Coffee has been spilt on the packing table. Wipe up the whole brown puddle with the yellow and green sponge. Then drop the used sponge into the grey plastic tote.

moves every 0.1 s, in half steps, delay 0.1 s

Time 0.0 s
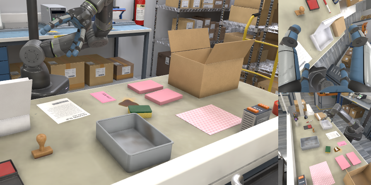C522 R428559517443568454422473556150t500414647i586500647m500586647r414500647e449572617

hold
R514506504502496496500t500506500i494500500m500494500r506500500
R534514511506492492500t500512500i489500500m500489500r511500500
R562526519512484484500t500511500i489500500m500489500r511500500
R585538526519478476500t500509499i490500499m500490499r510500499
R599548530523472471500t500506500i489500500m500489500r511500500
R605552533525470469500t500505500i489500500m500489500r511500500
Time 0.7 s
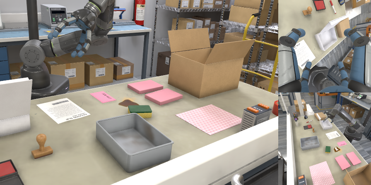C522 R435563519450574454417475550130t500427647i573500647m500573647r427500647e448570619

R603556530527468467500t500505500i488500500m500488500r512500500
R597556530527468467500t500507500i489500500m500489500r511500500e485472522
R593556528527468465500t500508500i489500500m500489500r511500500e486474518
R589558526527468465500t500508500i488500500m500488500r512500500
R587560526527468465500t500508500i490500500m500490500r510500500
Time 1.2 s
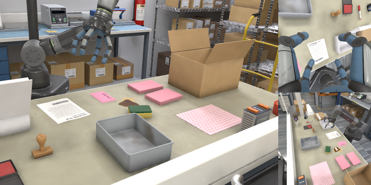C522 R455573525476589461405487529103t500437647i556500647m500556647r444500647e445565624

R585562526525468465500t500509500i495500500m500495500r505500500
R585564524525468465500t500509500i497500500m500497500r503500500
R583568524525468465500t500505500i499500500m500499500r501500500
R581570524527468467500t500505499i489500498m500489498r511500498
R581574524527468467500t500502500i499500500m500499500r501500500e494488490
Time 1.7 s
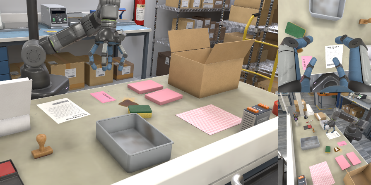C522 R472586530504597475400506508082t500449647i547500647m500547647r453500647e442560626

R582580522527468467500t500505499i494500499m500494499r506500499
R582586522525468465500t500502501i504500501m500504501r496500501
R582594522525468465500t500501500
R580602522525470467500
R570598518521476472500i502500500m500502500r498500500
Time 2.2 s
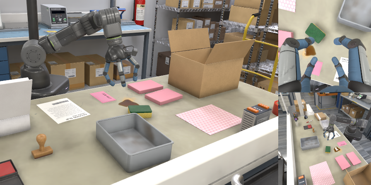C522 R488601535528596495404527490075t500453647i544500647m500544647r456500647e442558624

R556586515512484482500e514522482
R536560511
hold
hold
hold
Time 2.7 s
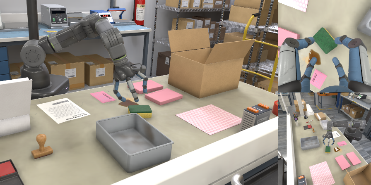C522 R499616539539592507410540482077t500453646i546500647m500546647r454500647e444561620

R500502500
hold
hold
R502510500
R504524502
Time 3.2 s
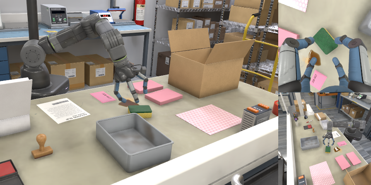C522 R499616539539592507410540482077t500453646i546500647m500546647r454500647e444561621

R508544502502502500500
R512560504
R512566502
R508562502500502500500
R504552502
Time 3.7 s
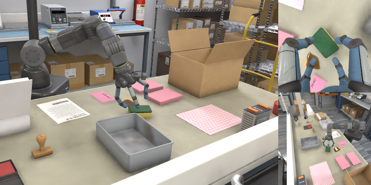C522 R500624539539592508410540483077t500453646i546500647m500546647r454500647e445564621

R502538500
R502526502
hold
R500506500
hold
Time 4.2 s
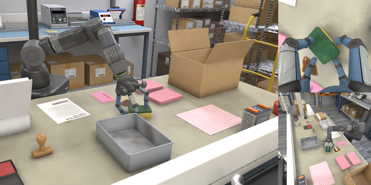C522 R501631539539592507410540484077t500453646i546500647m500546647r454500647e446566621

hold
Rt500503500i496500500m500497500r504500500
Rt500509500i491500500m500491500r509500500
Rt500512500i488500500m500488500r512500500
Rt500512500i488500500m500488500r512500500
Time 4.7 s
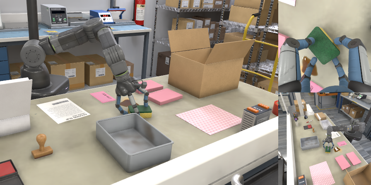C522 R501632539539592507410540484071t500456646i543500647m500543647r457500647e446567621

Rt500512500i487500500m500488500r513500500
Rt500512500i487500499m500487499r513500499
Rt500502499i494501498m500495498r505501498
Rt500506498i488501496m500488496r511501496
R500498504t500508497i486501495m500486495r514501495
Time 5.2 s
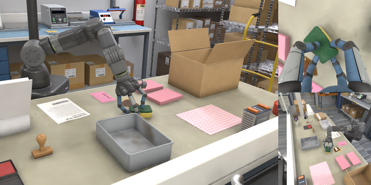C522 R501632539539592507410540484044t500472647i532499648m500532648r469499648e446566621

R496486514500502500500t500508498e498498518
R491470534500506500500e491490540
R481452562500518502500e480480578
R474442589500530504500e465474613
R467444613500542504500i490502497e453480641
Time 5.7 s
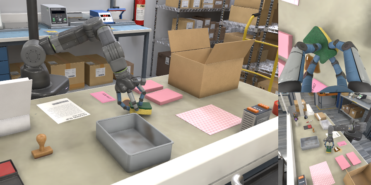C522 R500628543539592506409540486033t500477645i527498646m500526646r474499646e445565626

R463458625500548504500t500502499m500491497e442492653
R461484633500552506500e436512657
R461514627500550506500r509501497e434530648
R467544607502544504500e445542621
R476562577502534504500
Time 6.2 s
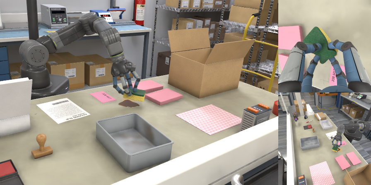C522 R493622565537593495408537513032t500478645i526498646m500526646r474498646e435564653

R487562546
R493552526500510502500
R498532510
R498516504
hold
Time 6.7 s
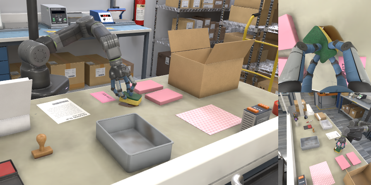C522 R489632575534593490411536527031t500478644i526498646m500525646r475498646e429571665

Rt500502500
hold
hold
R496504520m500491497r509502497
R489502540t500502499
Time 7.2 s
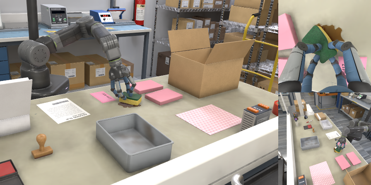C522 R489632575534593489411536528031t500478645i526498646m500525646r475498646e429571665

R485502560
R480502564i490502496e455510549
R485502552e465512539
R491502528
R502502494
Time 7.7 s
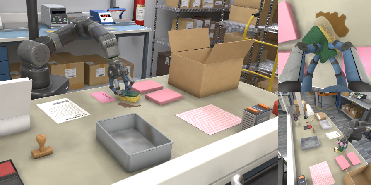C522 R487632584535593489411536528030t500478645i525498646m500524646r475498646e422572672

R511502464i491502497
R521502440
R528502427
R534502423
R534502425
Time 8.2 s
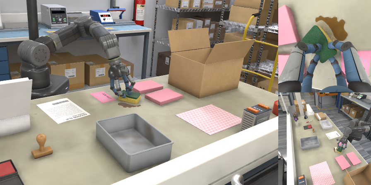C522 R489632579534593489411536527030t500479644i525498646m499524646r475498646e427571668

R520502432e545502443
R499502440
R469502451
R447502465
R437502474
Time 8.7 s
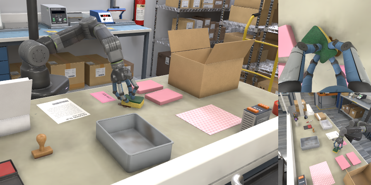C522 R492632567534593490411536527030t500479644i525498646m499524646r475498646e435571658

R440502485
R456502491
hold
hold
hold
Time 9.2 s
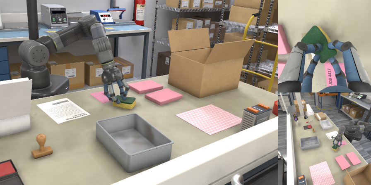C522 R482632564535593489411536527030t500479645i525498646m499524646r475498646e434568658

hold
hold
R500480488e506498490
R505456472500502500500e511490476
R509428442500506500500e521480450
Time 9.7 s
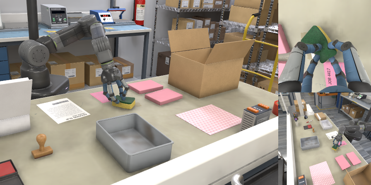C522 R482632563534593489411536527030t500479645i525498646m499524646r475498646e434568658

R516412414498510498500e528472427
R519410386498514496500e534472405
R521416370498516496500e537476389
R523426361498516494500e537482379
R525436355496518494500
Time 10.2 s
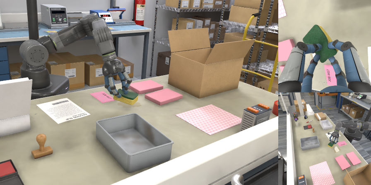C522 R484618548535593487413537533030t500479645i525498646m499524646r475498646e439564645

R526448349496518494500
R526458347496520494500
R526470345496520494500
R528478345496520494500e509518358
R528492343496520492500e503528356
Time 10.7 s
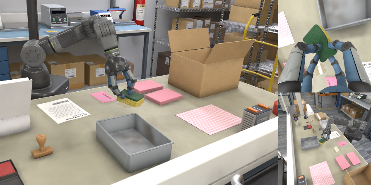C522 R490607520536592481419540542030t500479645i525498646m499524646r475498646e444562619

R528506343496518494500
R526526347496518492500
R525548355496516494500
R521574372496516494500
R519594394
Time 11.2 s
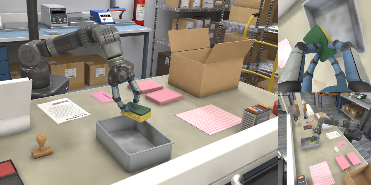C522 R495609490536590475426544551030t500479644i525498646m499524646r475498646e444568591

R514594426498508496500
R509582456
R504554480
R502530492
hold
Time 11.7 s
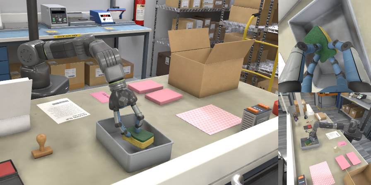C522 R498624476536589472430546554030t500479644i525498646m499524646r475498646e442578578

hold
hold
hold
R500498500t500499500i493502498m501495498r506502498
Rt500490502i504502500m501505500r495502500
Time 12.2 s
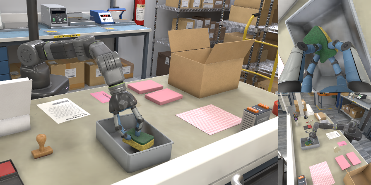C522 R498626475537589472430546554030t500479644i525498646m499524646r475498646e442578578

R500496500t500479502i517502500m501518501r483502501
R500494500t500477502i519502500m500520501r480502500
R500486500i517502499m500518500r483502499
R498474502t500493500i510501500m500510500r490501500
R496448504i503500500m500503500r497500500
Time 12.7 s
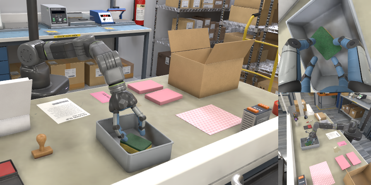C522 R498625475537589472430546554072t500455647i544500647m500544647r456500647e442578578

R492424510
R484396520i499500500
R473384529r501500500
R469394535e497452532
R471418533
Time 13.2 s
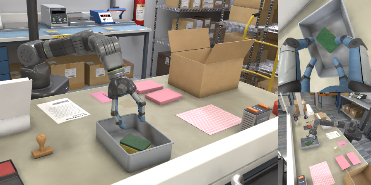C522 R496611478537589472430546554077t500453647i547500647m500547647r453500647e440572579

R479452524
hold
hold
hold
R500498500
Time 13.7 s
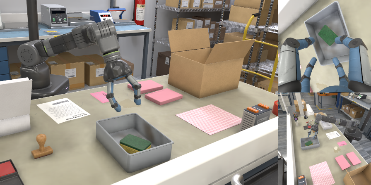C522 R492600482537589472430546554077t500453647i547500647m500547647r453500647e440567583

hold
hold
hold
hold
hold
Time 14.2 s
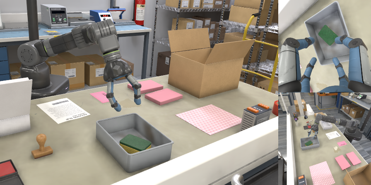C522 R492600482537589472430546554077t500453647i547500647m500547647r453500647e440567583

hold
hold
hold
hold
hold
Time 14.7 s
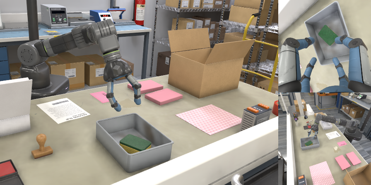C522 R492600482537589472430546554077t500453647i547500647m500547647r453500647e440567583

hold
hold
hold
hold
hold
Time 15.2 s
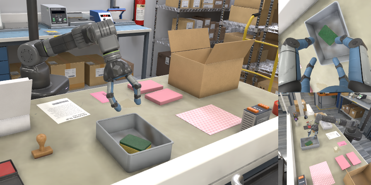C522 R492600482537589472430546554077t500453647i547500647m500547647r453500647e440567583

done
